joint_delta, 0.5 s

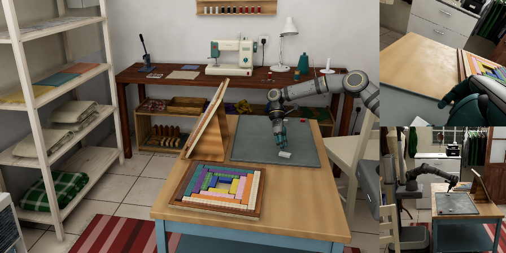R joints 55 58 44 69 1 86 -84, 442 -119 55, -35 14 -93, 31 95 2, 17, tips 13 19 104, 13 61 105, 5 36 62. Torso joints 467. Base. Camera 539 1178 702, 21 -89 -40, -98 -21 -3

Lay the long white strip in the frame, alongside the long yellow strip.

R503517490492500508499501t500501500i500499500m500500500 B500500500
